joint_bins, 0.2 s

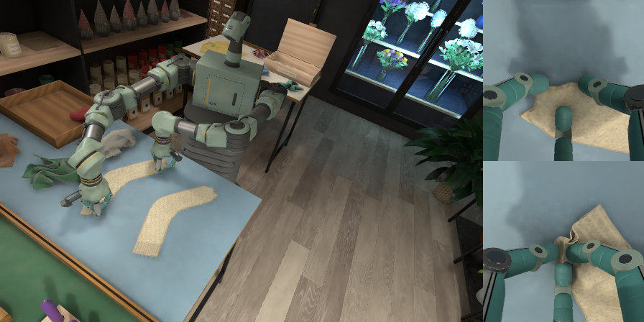R joints 81 28 -80 52 -135 108 -48, 644 -284 12, 0 0 -100, -80 -59 0, 9, tips 0 -14 144, 10 6 143, -10 6 144. L joints 89 -12 -100 89 -120 96 76, 373 -164 15, 0 0 -100, 100 7 0, 32, tips 0 25 147, 22 -12 147, -20 -11 146. Torso joints 283. Base. Camera 1153 143 857, -75 1 -66, -18 96 21

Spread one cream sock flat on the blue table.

128 128 128 128 128 128 128 40 128 125 129 131 129 129 125 130 129 128 128 128 128 128 128 128 10 128 118 124 115 135 121 142 136 121 128 128 128 128
